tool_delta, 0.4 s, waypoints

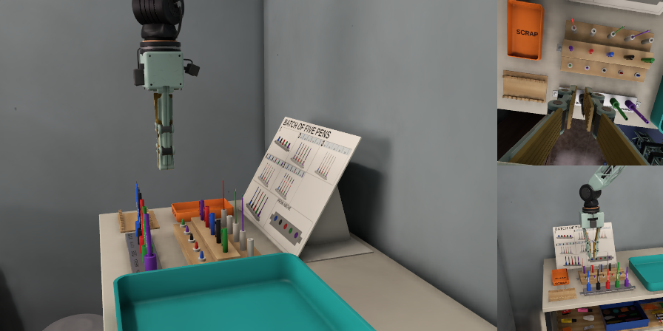R -195 217 1088, 0 100 -1, 31 -1 -95, 15. Camera 1223, 0 21 98, 100 1 0

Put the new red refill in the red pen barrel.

R644463526500501500500
